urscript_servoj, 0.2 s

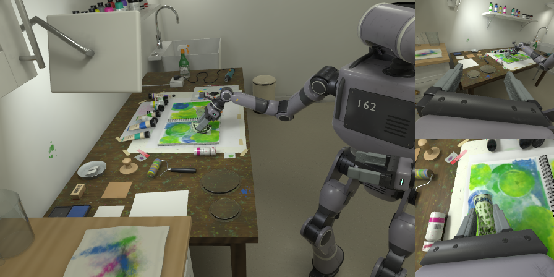R joints -16 41 58 87 -136 68 -9, 301 -750 832, 56 -41 -72, -59 -80 0, 37. L joints 19 20 -10 128 -97 65 -36, 393 53 1036, 27 -96 -7, -96 -26 -12, 94. Torso joints 321. Camera 1115 325 1547, -54 -67 -51, -75 66 -8
servoj([-0.2727, 0.7201, 1.0135, 1.5236, -2.3677, 1.1879, -0.1639]) # right
rq_move(154) # right
servoj([0.3353, 0.3503, -0.1828, 2.2408, -1.6866, 1.1276, -0.6276]) # left
rq_move(0) # left
set_torso([0.321])

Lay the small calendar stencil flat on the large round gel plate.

servoj([-0.2736, 0.7287, 1.0051, 1.6074, -2.3816, 1.2479, -0.0984]) # right
